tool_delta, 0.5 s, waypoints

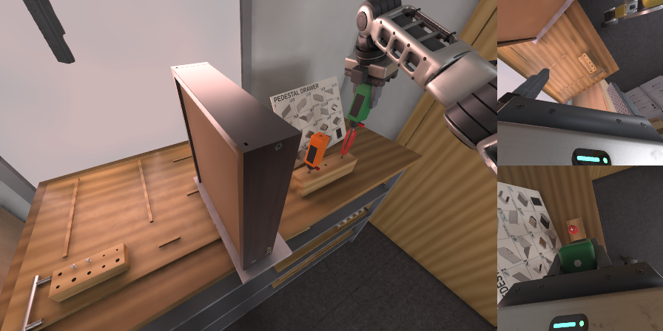R 331 218 530, 33 93 17, 47 0 -88, 42. L -252 49 211, -4 100 2, -39 0 -92, 110. Base. Camera 539, 0 66 75, 100 0 0

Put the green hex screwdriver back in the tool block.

R501502499500500501490 L500500500500500500500 B500500540
